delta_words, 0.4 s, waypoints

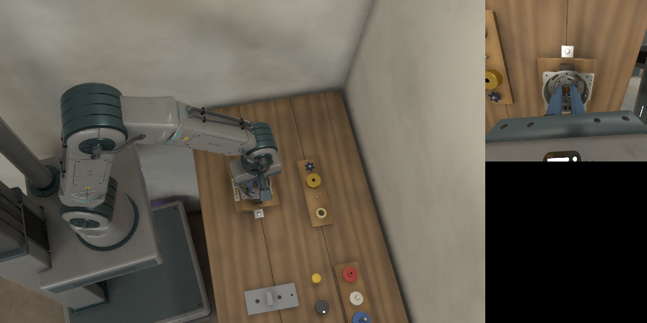R 35 1146 450, 0 100 0, -96 0 -30, 13. Camera 2053, 0 91 40, 100 -1 0

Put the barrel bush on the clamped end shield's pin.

R down 1 tipaway 0 open 12
